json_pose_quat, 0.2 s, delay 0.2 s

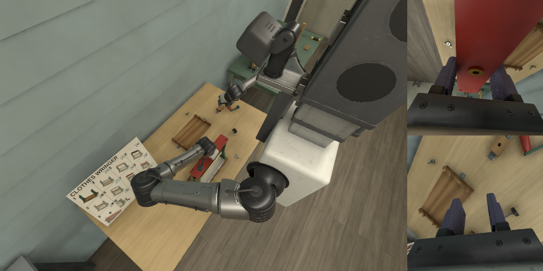R 416 -383 230, 39 -16 -91, -69 -70 -18, 38. L 299 -13 239, -3 -34 -94, 100 -9 0, 56. Base. Camera 120 449 1203, 24 -48 -85, -86 -51 4
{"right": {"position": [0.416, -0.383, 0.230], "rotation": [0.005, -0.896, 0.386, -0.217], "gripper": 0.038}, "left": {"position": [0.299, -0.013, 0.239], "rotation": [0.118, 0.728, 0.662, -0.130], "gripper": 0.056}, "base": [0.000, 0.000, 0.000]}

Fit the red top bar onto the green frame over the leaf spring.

{"right": {"position": [0.416, -0.384, 0.230]}, "left": {"position": [0.300, -0.012, 0.223], "gripper": 0.046}}
